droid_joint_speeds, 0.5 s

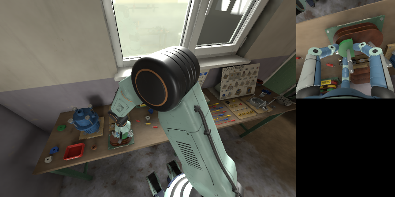R joints -24 22 116 -9 28 -4, 383 187 790, 6 3 -100, 81 58 6, 38, tips 0 -27 146, 25 14 146, -22 13 146. Torso joints 175. Base. Head -26 46. Camera 52 175 1427, 63 -30 -72, -44 -90 0

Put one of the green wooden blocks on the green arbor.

[0.00, 0.01, 0.00, 0.00, 0.00, 0.00, 0.67, 0.000, -0.039, 0.012, 0.044, 0.028, 0.017, -0.041, 0.025, 0.017, 0.000, 0.000, 0.000, 0.000, 0.00, 0.00]
